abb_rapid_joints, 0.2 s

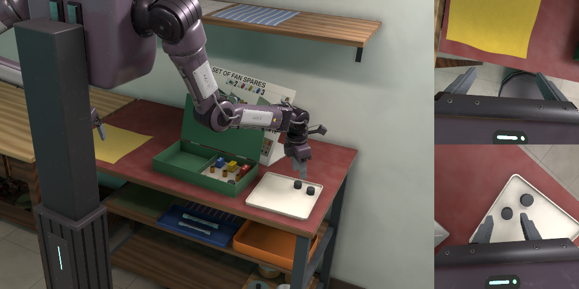R joints 19 7 16 55 6 -66 20, 537 -407 850, 13 -11 -99, -68 -73 -1, 50. L joints -55 37 -5 125 0 -48 49, 244 286 917, 35 8 -93, 22 -98 0, 110. Torso joints 938. Base. Camera -855 -900 1702, 76 45 -46, 52 -85 3
T_ROB_R: MoveAbsJ [19.0,7.3,16.4,55.5,5.9,-66.5,19.7], vmax, fine, tool0;
T_ROB_R: g_MoveTo 49.6;
T_ROB_L: MoveAbsJ [-55.5,37.5,-4.9,125.0,0.1,-48.5,49.3], vmax, fine, tool0;
T_ROB_L: g_MoveTo 110.0;
Set_torso [938.3];
Set_base [0.0,0.0,0.0];

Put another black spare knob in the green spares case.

T_ROB_R: MoveAbsJ [20.9,7.8,15.7,49.5,6.1,-62.4,20.1], vmax, fine, tool0;
